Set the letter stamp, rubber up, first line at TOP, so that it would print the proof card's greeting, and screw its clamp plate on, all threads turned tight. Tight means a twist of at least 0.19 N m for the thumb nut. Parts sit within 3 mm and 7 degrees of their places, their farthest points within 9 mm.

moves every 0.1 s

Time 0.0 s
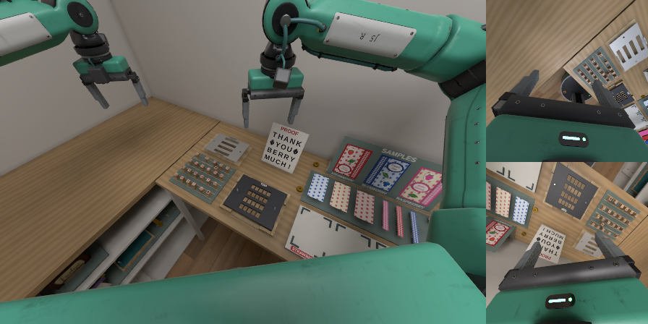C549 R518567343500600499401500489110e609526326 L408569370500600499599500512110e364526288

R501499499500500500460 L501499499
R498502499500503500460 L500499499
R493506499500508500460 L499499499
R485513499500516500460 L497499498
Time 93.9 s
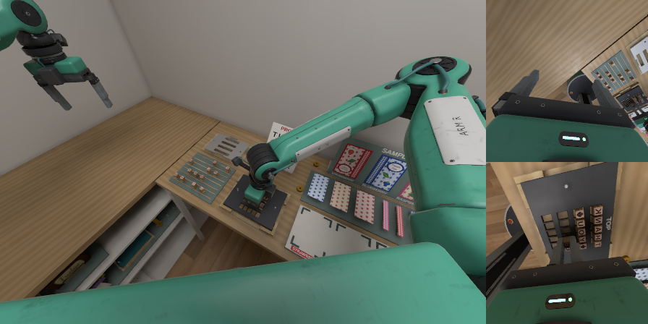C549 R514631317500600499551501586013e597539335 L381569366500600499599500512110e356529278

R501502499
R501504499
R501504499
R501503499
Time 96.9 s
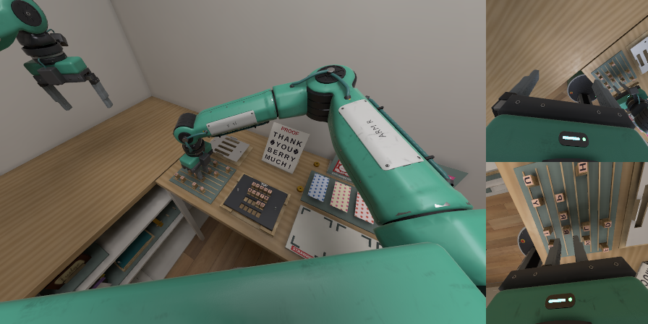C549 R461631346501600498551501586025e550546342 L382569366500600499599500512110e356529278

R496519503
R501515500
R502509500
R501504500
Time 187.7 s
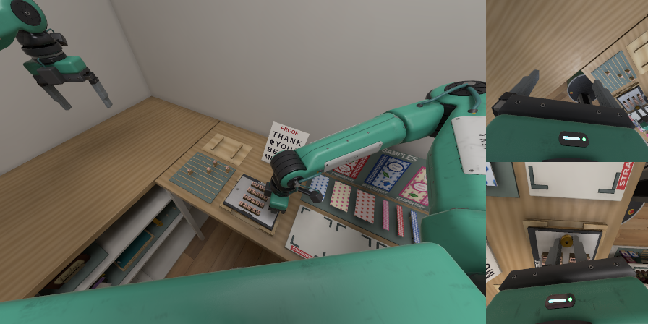C549 R529633313500600500462500408024e616548328 L381569366500600499599500512110e356529278

R501499499501555501500
R501499499501555500500
R501499499500555500500e502509499
R500499499500555501490
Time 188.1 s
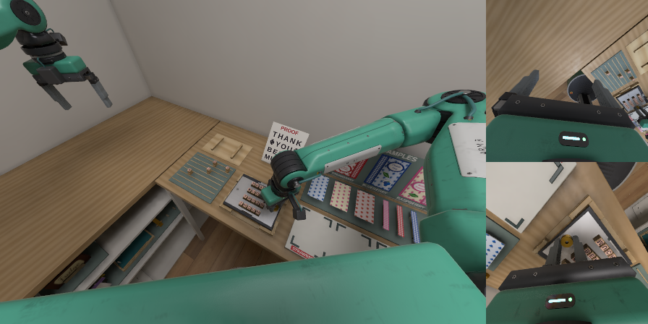C549 R529633313500600500406500466024e617552327 L381568366500600499599500512110e356529278

R500499499500555501500e502506499
R500499499500554501500
R500500499500554501500
R500499499500555501500
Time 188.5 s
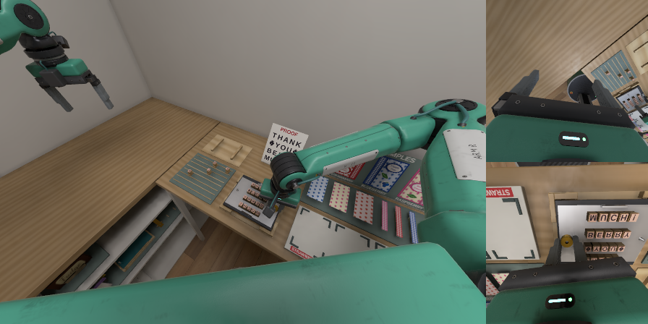C549 R529635313501600500411501545023e618557327 L381570366500600499599500512110e355530278

R499499499501555501500e503508499
R499499499501555501500
R499499500501555501500
R499499500501555501500
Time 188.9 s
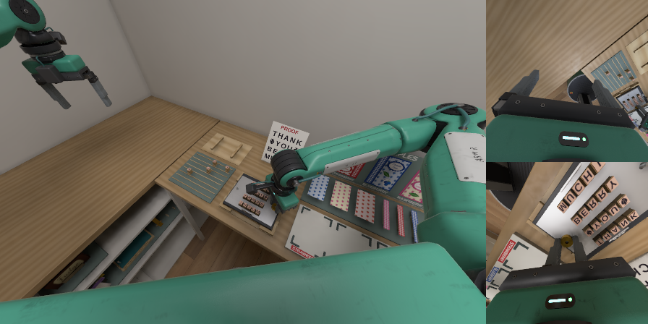C549 R529633312501600499473501596023e619559326 L381568366500600499599500512110e356529278

R499499500501554501500e503507498
R499499499501554501500
R499499499501555501500
R499499500502555501500e502509498
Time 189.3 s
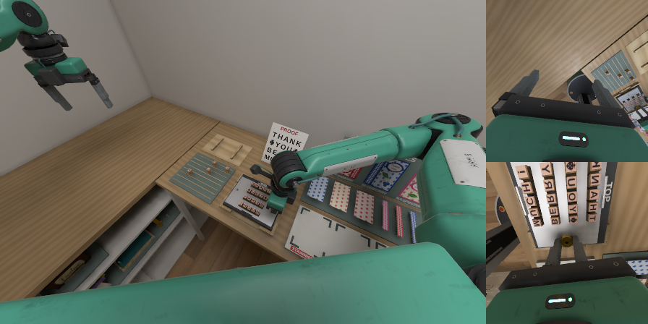C549 R529634312501600499552501585023e620565325 L381569366500600499599500512110e356529278

R499499500502555501500
R499499500501555501500
R499499500501555500500e501510499
R499499500501554500500
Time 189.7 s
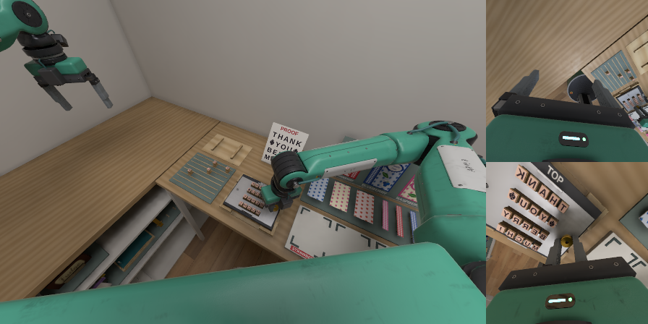C549 R529634312500600499598500520023e620569324 L381569366500600499599500512110e356529278

R499499501501554501500e501508498
R500499501501555501500
R500499501501555500500e501507499
R500499500501555500500
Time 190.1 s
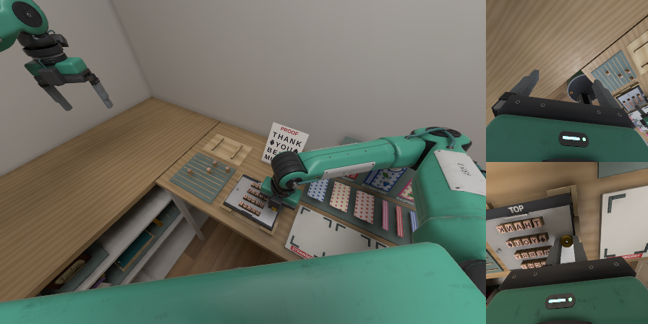C549 R529634312500600499581499442023e621573323 L381569366500600499599500512110e356529278

R500499500501551501500
R500499500501532501500
hold
hold
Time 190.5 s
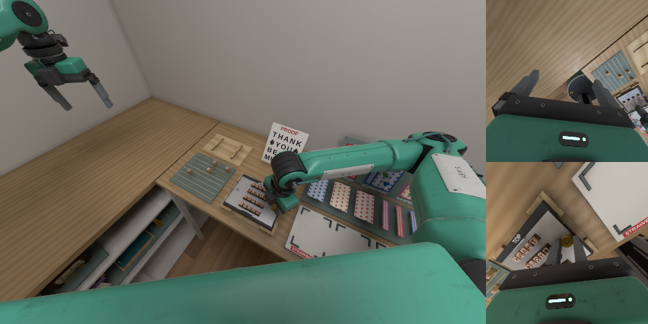C549 R529634312500600499544499410023e621576322 L381569366500600499599500512110e356529278

R501499500501500500500
hold
R501499500501496500510
R501499500501477500508
R501499500501457500500e500491502
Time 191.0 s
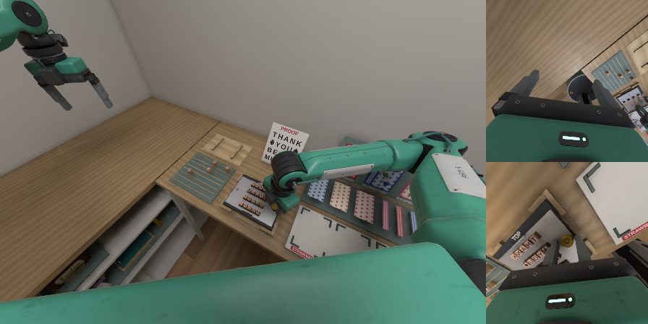C549 R529634313500600500557500418033e621575322 L381569366500600499599500512110e356529278

R501500499500447500500
R500500499500446500500e499488503
R500499499500446500500
R500499499500445500500
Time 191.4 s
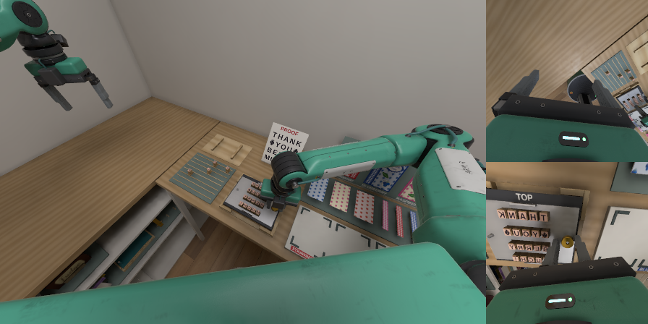C549 R529634313500600500599500483031e621570323 L381569366500600499599500512110e356529278

R501499498500445499500e499491503
R501499499500445499500
R500499499500445500500e499488503
R501500499500446500500
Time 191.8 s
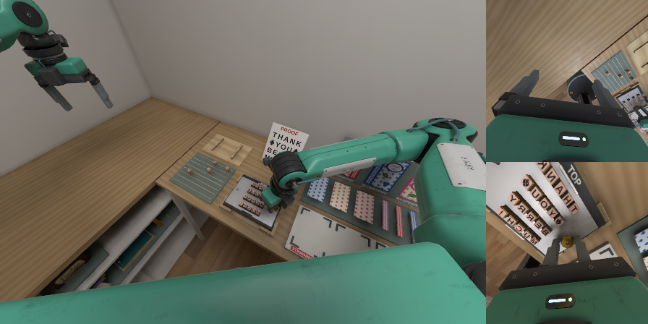C549 R529634313500600500585500553031e620566325 L381569366500600499599500512110e356530278

R501499499500446500500
R501499499500445500500e499492501
R501499499500445500500
R500500499500445500500e499490502
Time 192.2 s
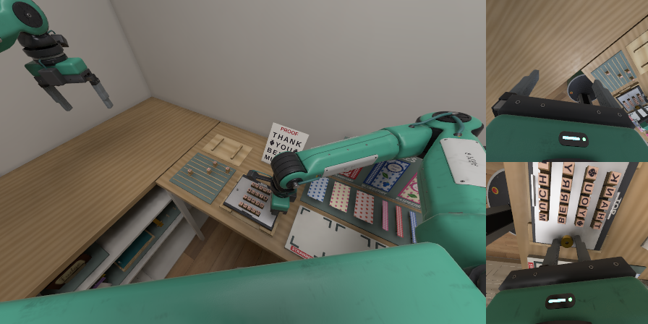C549 R529634313500600500519500598031e619563325 L381569366500600499599500512110e356529278

R500500499500445500500
R501499499500446499500
R501499499500446500500e497489502
R500499499500445500500
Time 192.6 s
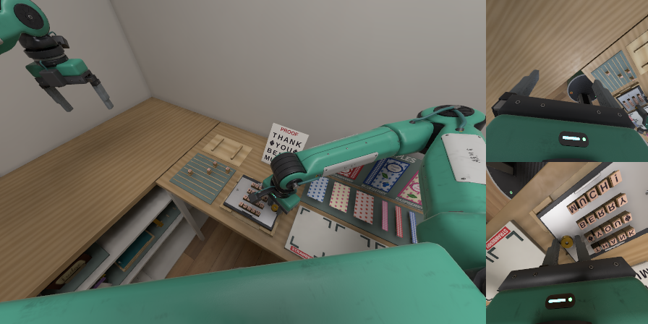C549 R529634313500600500433500574031e618558326 L381570366500600499599500512110e356530278

R500499499500445500500
R501499500500445500500e497490501
R501500500500446499500
R501500499500446499500
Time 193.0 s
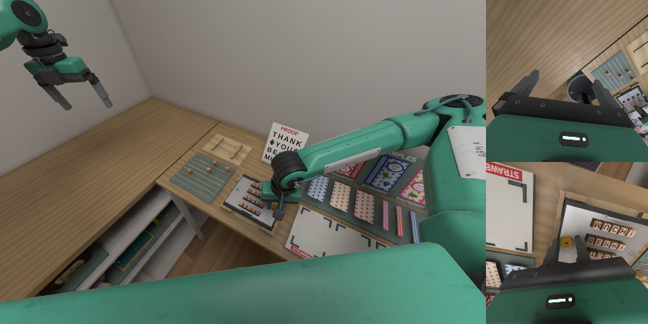C549 R529634313500600500401500511031e617554327 L381569366500600499599500512110e356529278

R501499499500445500500e496490501
R501499499500445500500
R500499499500445500500
R500500499500445499500
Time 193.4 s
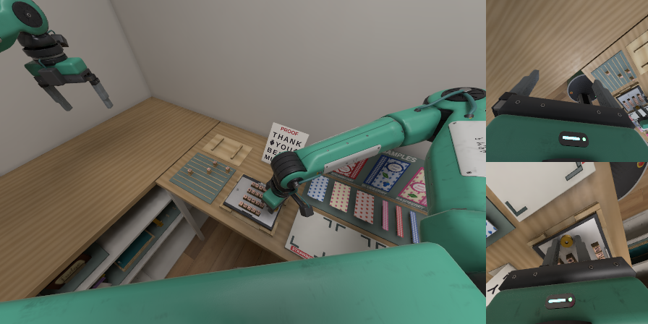C549 R529634313500600500431500427031e616550327 L381569366500600499599500512110e356529278

R501500499500445499500e496491502
R501499499500449500500
R501499499500469500500
R501499499500489500500
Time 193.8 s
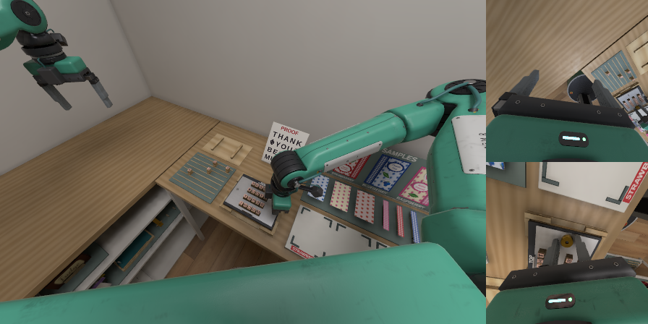C549 R529634313500600500490500401031e615547328 L381569366500600499599500512110e356529278

hold
hold
R500499499501523500484e500501501
R500499499501546500500
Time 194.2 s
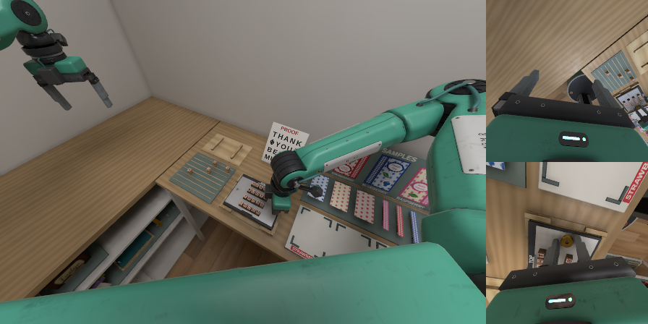C549 R529634313500600500490500401031e615547328 L381569366500600499599500512110e356529278

R501500499500554501500
R501500499500555501500e504509498
R501500499500555500500
R501500499500555500500
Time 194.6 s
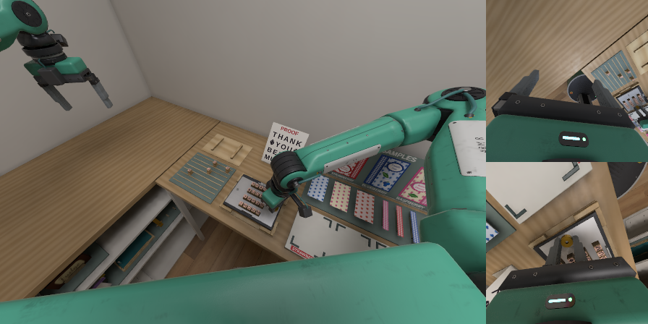C549 R529634313500600500415500447023e616551327 L381569366500600499599500512110e356529278

R500500499500555501500
R500500499500555501500e503509499
R500500499500555501500
R500500499501554501500
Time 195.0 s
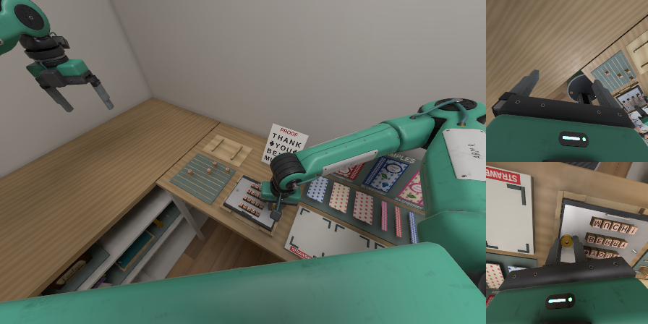C549 R529636313501600500404501526023e617557327 L381571366500600499599500512110e355530278

R500500499501554501500e502510498
R499500499500555501500
R499500499500555501500e503507499
R499500499501555501500
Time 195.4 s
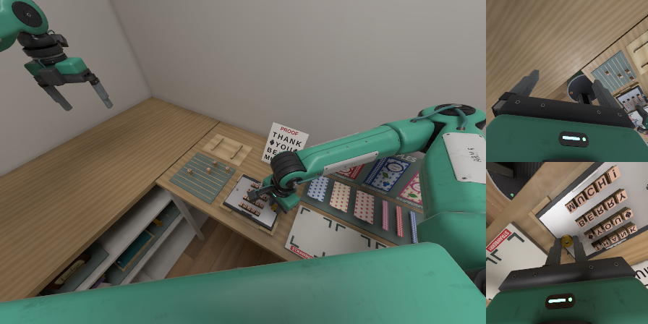C549 R529634313501600499454501589023e618559326 L381569366500600499599500512110e356529278

R499500499501555501500
R499500500501555502500
R499500500501554501500
R499500500501554501500e501508498
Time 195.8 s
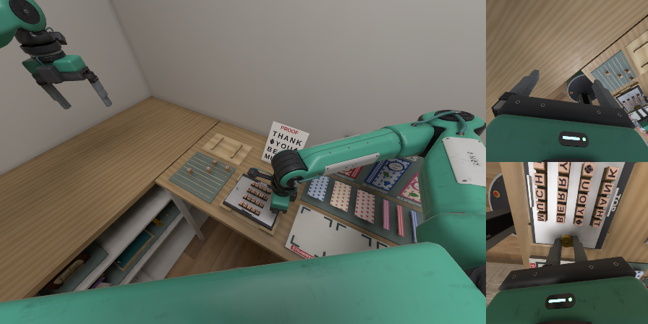C549 R529633312501600499533501594023e619563325 L381568366500600499599500512110e356529278

R499500500501555501500
R499500500501555501500
R499500500501555501500e501509498
R499500500501555500490
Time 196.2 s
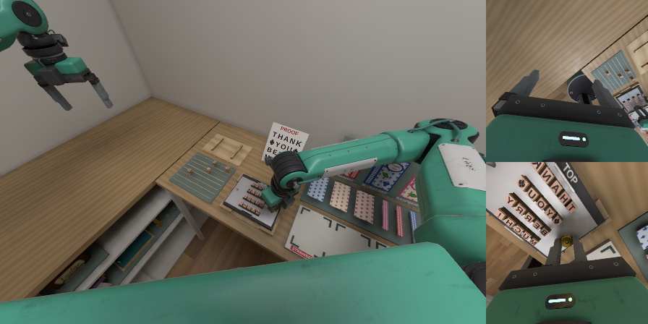C549 R529634312500600499592500540023e620567324 L381569366500600499599500512110e356529278

R499500501501555500500
R500500501501555501500e500510497
R500500500501555501500
R500500500501555501500
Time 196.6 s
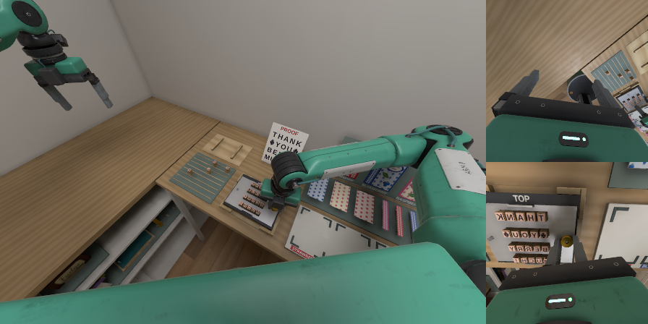C549 R529634312500600500591500459023e621572323 L381569366500600499599500512110e356529279

R500500500500554501500e502509497
R500500500500551501500
R500500500501532501500
R500500500501511500500
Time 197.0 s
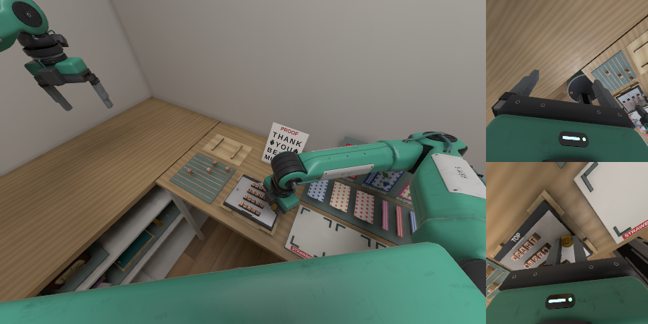C549 R529634313500600499546499411023e621576322 L381569366500600499599500512110e356529278

hold
hold
R501499500500477500510
R501500500500454500508e500491502
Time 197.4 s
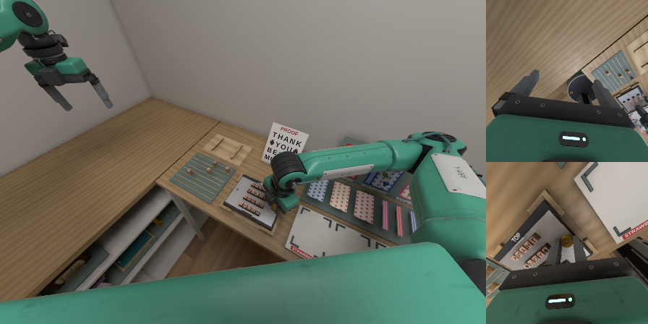C549 R529634313500600499555499417025e621575322 L381569366500600499599500512110e356529278

R501500500501446500500
R500499499500445500500e500489503
R500499498500445500500
R500499499500445500500e499489503
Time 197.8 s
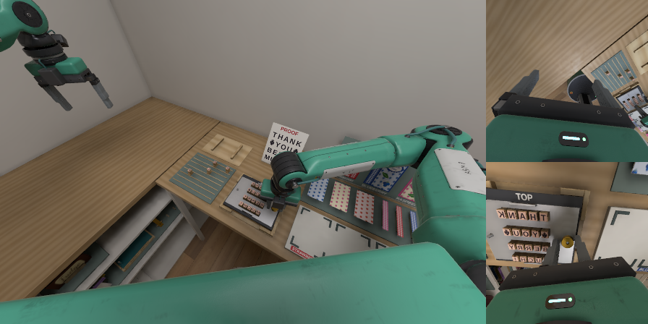C549 R529635313500600500599500484031e621571323 L381569366500600499599500512110e356529278

R501499499500445500500
R501499499500446500500
R501499499500446500500e497490502
R501499499500445499500
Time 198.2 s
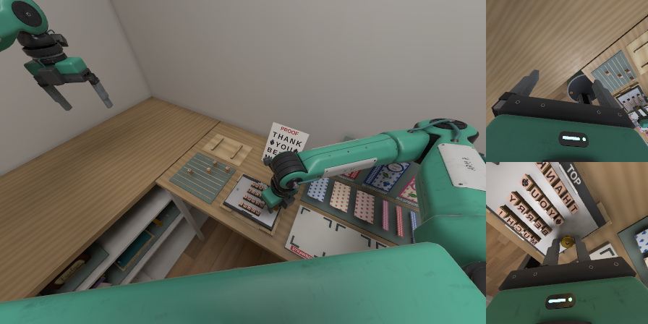C549 R529634313500600499579500561031e620566324 L381569366500600499599500512110e356529278

R500499499500445500500
R500500499500445500500e499491502
R501500499500446500500
R501499499500446500500e498489502
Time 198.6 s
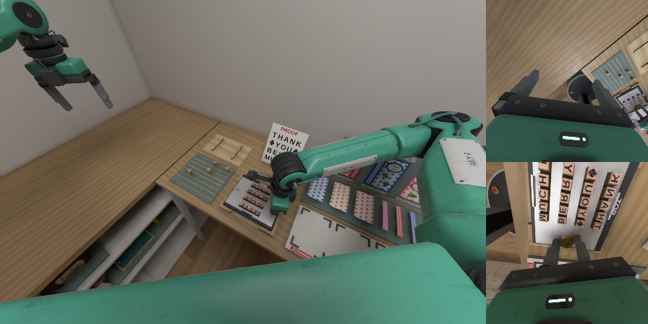C549 R529635313500600500509500600031e619563325 L381570366500600499599500512110e356530278

R501499499500445500500
R501499499500445500500
R500499499500445500500e497491502
R500500499500445500500
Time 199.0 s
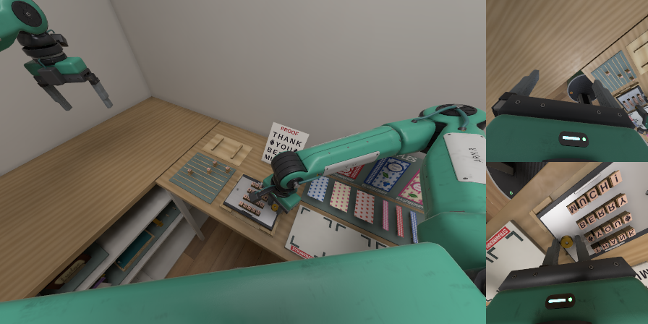C549 R529634312500600500433500574031e619558326 L381569366500600499599500512110e356529278

R501500499500445499500e497490503
R501500499500446499500
R500499500500446500500e497489502
R501499499500445500500
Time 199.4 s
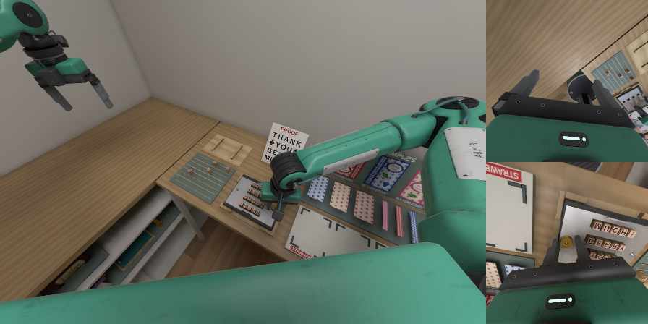C549 R529635313500600500400500501031e617554327 L381569366500600499599500512110e356530278

R501499499500445500500
R501499499500445500500e496491501
R501500499500446500500
R500499499500446500500e494488502
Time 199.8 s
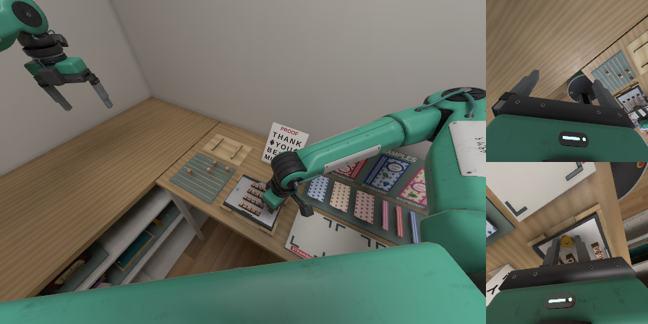C549 R529634313500600500431500427031e616550327 L381569366500600499599500512110e356529278

R500499499500445499500
R500499499501449499500
R501500499500468500500
hold
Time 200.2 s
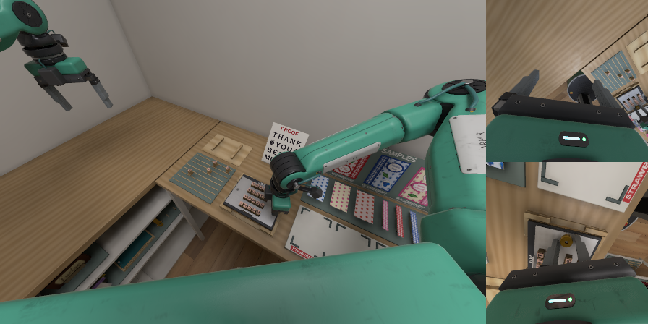C549 R529634312500600500493500400031e615547328 L381569366500600499599500512110e356529278

hold
R501499499501500500500
hold
hold
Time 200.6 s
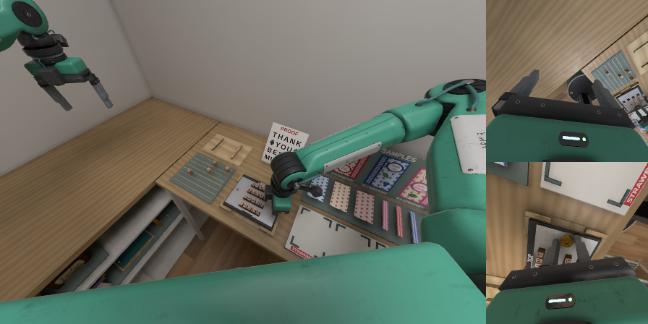C549 R529634313500600500494500400031e615547328 L381569366500600499599500512110e356529278

R500500499500523500484
R501500499500546501500e503506499
R501499500500554501500
R501499499500554501500
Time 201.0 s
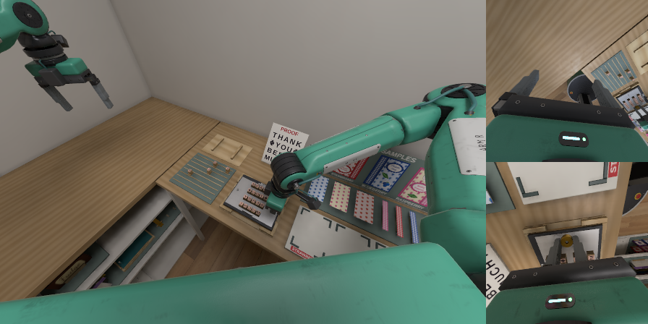C549 R529635313500600500444500417024e616549328 L381570366500600499599500512110e356530278

R501499499500555501500
R500499499500555501500e502508499
R500499498499555501500
R500499498500554501500
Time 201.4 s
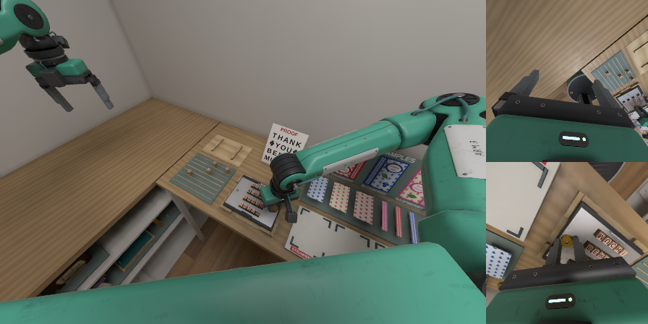C549 R529636313500600500401500485023e617554327 L381570366500600499599500512110e355530278

R500499499500554501500e505511498
R500499499500555501500
R500499499500555501500e504507498
R499499499501555501500
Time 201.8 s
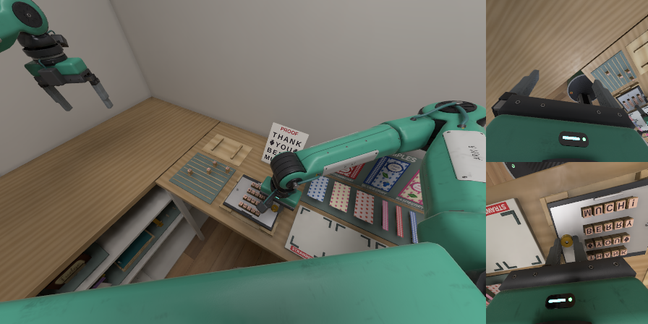C549 R529635312501600500416501554023e618558326 L381569366500600499599500512110e356530278

R499499499501555501500
R499499500501554502500
R499499500501554502500e504507497
R499499500501555501500
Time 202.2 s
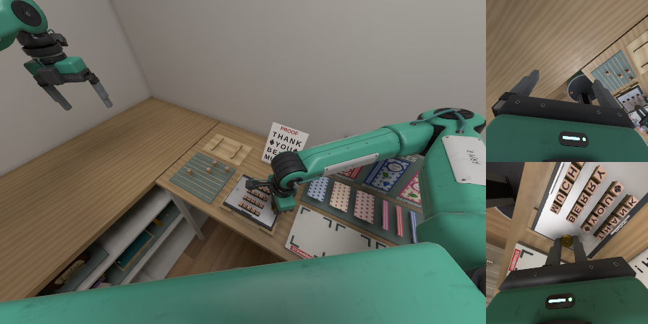C549 R529634312500600499492501600023e619561326 L381569366500600499599500512110e355529278

R499499500501555501500
R498499500501555501500
R498499500501555501500e499508499
R499499500501555501500
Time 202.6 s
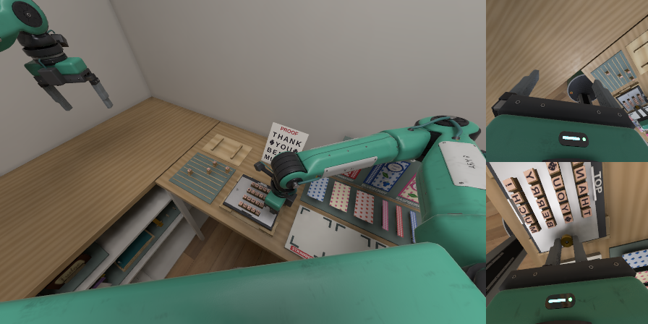C549 R529634312500600499568500573023e620566325 L381569366500600499599500512110e355529278

R499499500501554501500
R499499501501554500500e500509499
R499499501501555500500
R499499501501555501500
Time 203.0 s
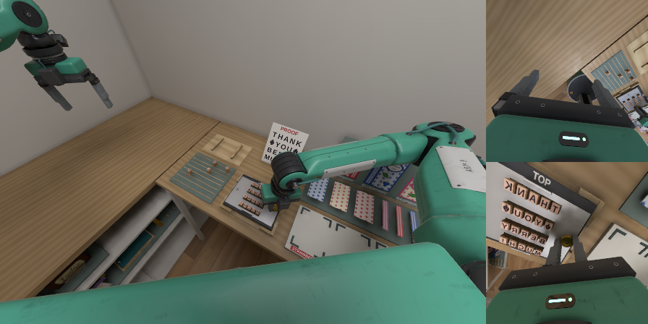C549 R529635312500600499600500500023e620570324 L381569366500600499599500512110e356529278

R500499501501555501500e501509497
R500499501501555501500
R500499501501555501500
R500499501501551501500e500507498
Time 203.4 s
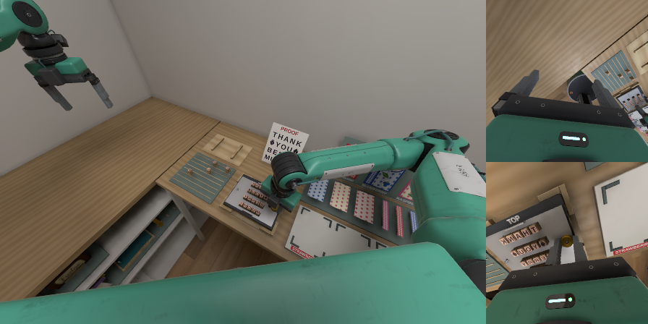C549 R529635312500600499568499427023e621575322 L381569366500600499599500512110e356529278

R501499500501532500500
R501499500
hold
hold
